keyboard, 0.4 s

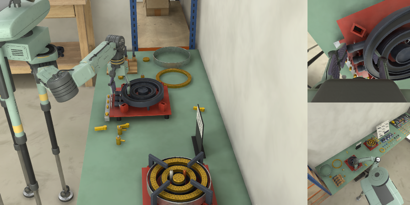R -171 932 1507, 4 100 -1, 96 -4 -28, 67. Base. Camera 1005, -1 56 83, 100 1 0

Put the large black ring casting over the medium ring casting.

> d1 f6 w1 q1 j1 x9
